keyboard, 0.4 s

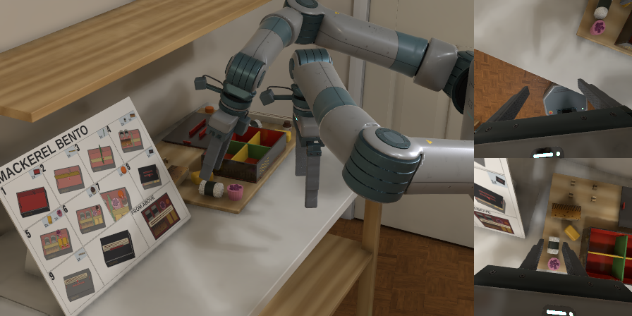R -61 797 1567, -30 95 12, 37 0 93, 49. L 143 756 1410, 0 100 0, -7 0 100, 128. Base. Camera 880, 0 44 90, 100 0 0

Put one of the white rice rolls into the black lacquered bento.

R> d7 f4 s2
